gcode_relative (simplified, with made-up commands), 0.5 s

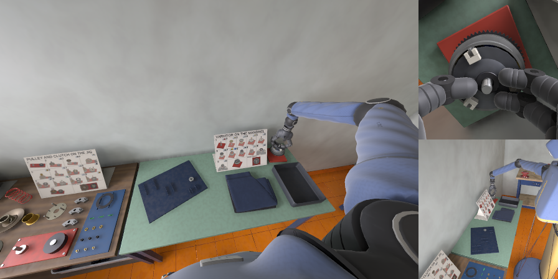R 730 -810 895, -1 -1 -100, 69 72 -1, 21, tips 0 -24 158, 15 21 159, -15 18 159. Base. Camera 135 -34 1735, 69 -21 -69, -29 -96 0

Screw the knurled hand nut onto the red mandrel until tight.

G91 G1 X0.2 Y-0.3 Z38.2 A0.0 B0.0 C0.0 S24.0
M100 (thumb) 0.0 1.3 -0.2
M100 (middle) 0.0 3.5 0.7
